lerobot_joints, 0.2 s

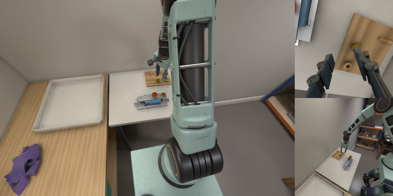R joints -2 34 -12 108 13 31 41, 538 -69 117, 15 -2 -99, 85 51 11, 43. Torso joints 409. Base. Camera -10 122 713, 55 -10 -83, -19 -98 0
{"j1.pos": -2.3, "j2.pos": 33.8, "j3.pos": -12.4, "j4.pos": 108.2, "j5.pos": 13.1, "j6.pos": 30.6, "j7.pos": 40.8, "grip.pos": 31, "t1.pos": 408.5, "forward.pos": 0.0, "left.pos": 0.0, "turn_left.pos": 0.0}

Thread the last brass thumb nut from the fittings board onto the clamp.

{"j1.pos": 2.5, "j2.pos": 39.2, "j3.pos": -6.4, "j4.pos": 99.3, "j5.pos": 5.6, "j6.pos": 37.3, "j7.pos": 21.8, "grip.pos": 31, "t1.pos": 408.5, "forward.pos": 0.0, "left.pos": 0.0, "turn_left.pos": 0.0}
